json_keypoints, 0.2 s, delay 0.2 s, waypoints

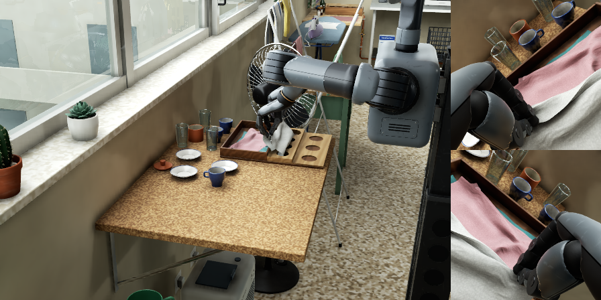R 478 -345 95, -4 3 -100, 100 7 -4, 0, tips 15 41 121, 23 47 124, 6 50 126, -13 48 121. L 473 -180 96, -3 -3 -100, -100 4 3, 0, tips 13 -42 120, 23 -44 123, 6 -57 122, -13 -47 121. Base. Camera 92 1618 794, 27 -88 -39, -96 -29 0
{"right": {"points": [483.5, -349.1, 215.2, 468.2, -345.8, 95.8, 488.1, -344.3, 95.0], "thumb": [15.1, 41.5, 120.8], "index": [23.5, 46.9, 123.7], "middle": [5.6, 50.5, 125.6], "ring": [-12.6, 47.9, 120.9]}, "left": {"points": [477.2, -176.9, 215.4, 463.3, -179.7, 95.9, 483.3, -180.5, 95.2], "thumb": [12.7, -42.0, 120.0], "index": [23.2, -44.0, 122.6], "middle": [5.6, -56.8, 122.4], "ring": [-12.6, -47.5, 121.1]}, "base": [0.0, 0.0, 0.000]}

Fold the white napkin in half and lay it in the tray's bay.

{"right": {"points": [510.2, -350.3, 205.3, 499.8, -346.6, 85.4, 519.7, -345.1, 85.4], "thumb": [20.9, 65.4, 108.8], "index": [22.5, 29.2, 114.6], "middle": [5.6, 38.6, 119.0], "ring": [-13.1, 47.8, 120.9]}, "left": {"points": [508.7, -177.5, 205.4, 494.9, -180.5, 85.8, 514.9, -181.2, 85.2], "thumb": [20.0, -63.4, 109.8], "index": [22.2, -29.1, 114.5], "middle": [5.6, -51.8, 120.3], "ring": [-12.7, -47.0, 121.0]}}
